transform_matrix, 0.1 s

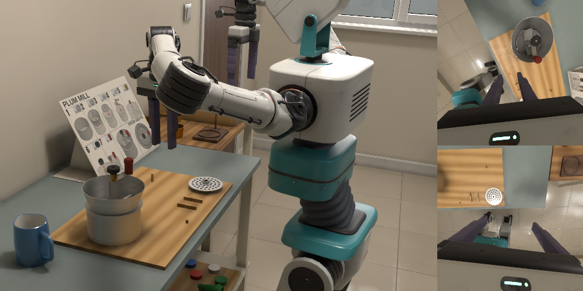R 345 -140 356, 0 0 -100, 0 -100 0, 128. L 341 292 272, -3 -3 -100, 100 -9 -2, 41. Base. Camera -384 1357 738, 44 -83 -34, -87 -49 5
right matrix: 1.000 0.001 -0.001 0.345 0.001 -1.000 0.001 -0.140 -0.001 -0.001 -1.000 0.356; gripper: 0.128
left matrix: 0.085 0.996 -0.027 0.341 0.996 -0.086 -0.027 0.292 -0.029 -0.024 -0.999 0.272; gripper: 0.041
base: 0.000 0.000 0.000

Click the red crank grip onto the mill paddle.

done
